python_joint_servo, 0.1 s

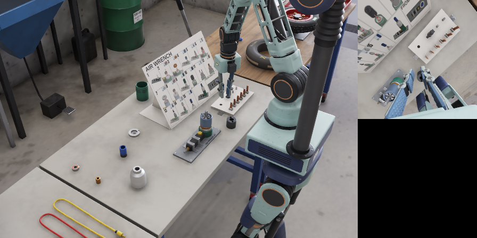R joints 8 25 -20 129 18 28 -10, 359 -160 960, 0 0 -100, -53 -85 0, 23. Torso joints 446. Base. Camera -330 1188 2029, 44 -64 -63, -83 -56 -1
arm.servo_j([0.146, 0.438, -0.347, 2.255, 0.315, 0.492, -0.182])
arm.gripper.move(0.023)
torso.move(0.446)
base.move(0.000, 0.000, 0.000)

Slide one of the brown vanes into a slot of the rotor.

arm.servo_j([0.307, 0.477, -0.239, 2.219, 0.246, 0.469, -0.530])
